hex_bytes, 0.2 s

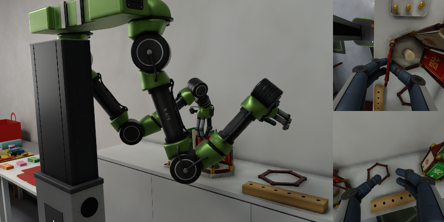R 410 223 1148, 64 58 50, 62 0 -79, 32, tips 0 -25 145, 12 24 147, -12 24 147. L 161 324 1413, -8 100 -5, 68 9 73, 0, tips 0 7 145, 12 -8 147, -12 -9 145. Base. Camera 509, 0 14 99, 100 3 0

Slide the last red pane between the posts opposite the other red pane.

800800800800800800BF48008008008008008008008008007F6808878800800800FFD800800800800800800800800800800800800
